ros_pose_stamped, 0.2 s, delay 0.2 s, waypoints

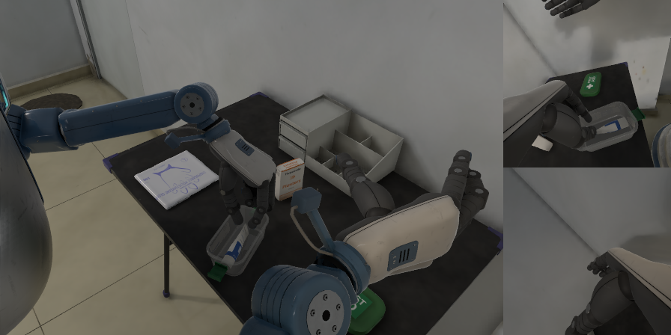R 603 -230 1083, 78 62 -9, 62 -77 12, 136, tips 21 -15 175, 30 148 177, 6 149 178, -18 150 173, -40 147 146. L 523 35 795, -18 -16 -97, -49 87 -5, 1, tips 22 -50 176, 23 -83 178, 9 -62 106, -14 -57 93, -30 -56 84. Camera 153 -425 1454, 49 58 -65, 76 -64 0
right_pose: {position: {x: 0.6030, y: -0.2302, z: 1.0835}, orientation: {x: -0.680, y: -0.285, z: -0.650, w: 0.181}}
right_gripper: {position: 0.1363}
right_thumb: {thumb_x: 0.0212, thumb_y: -0.0155, thumb_z: 0.1753}
right_index: {index_x: 0.0299, index_y: 0.1484, index_z: 0.1770}
right_middle: {middle_x: 0.0056, middle_y: 0.1491, middle_z: 0.1780}
right_ring: {ring_x: -0.0178, ring_y: 0.1497, ring_z: 0.1727}
right_little: {little_x: -0.0399, little_y: 0.1470, little_z: 0.1459}
left_pose: {position: {x: 0.5227, y: 0.0349, z: 0.7954}, orientation: {x: 0.248, y: -0.961, z: 0.053, w: 0.105}}
left_gripper: {position: 0.0009}
left_thumb: {thumb_x: 0.0219, thumb_y: -0.0501, thumb_z: 0.1763}
left_index: {index_x: 0.0228, index_y: -0.0829, index_z: 0.1780}
left_middle: {middle_x: 0.0091, middle_y: -0.0617, middle_z: 0.1057}
left_ring: {ring_x: -0.0144, ring_y: -0.0566, ring_z: 0.0931}
left_little: {little_x: -0.0300, little_y: -0.0556, little_z: 0.0843}

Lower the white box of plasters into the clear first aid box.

right_pose: {position: {x: 0.6027, y: -0.2297, z: 1.0834}, orientation: {x: -0.680, y: -0.285, z: -0.650, w: 0.181}}
left_pose: {position: {x: 0.5297, y: 0.0356, z: 0.8428}, orientation: {x: 0.248, y: -0.961, z: 0.053, w: 0.106}}
left_gripper: {position: 0.0137}
left_thumb: {thumb_x: 0.0217, thumb_y: -0.0404, thumb_z: 0.1764}
left_index: {index_x: 0.0216, index_y: -0.0924, index_z: 0.1781}
left_middle: {middle_x: 0.0091, middle_y: -0.0617, middle_z: 0.1060}
left_ring: {ring_x: -0.0146, ring_y: -0.0568, ring_z: 0.0934}
left_little: {little_x: -0.0295, little_y: -0.0555, little_z: 0.0845}
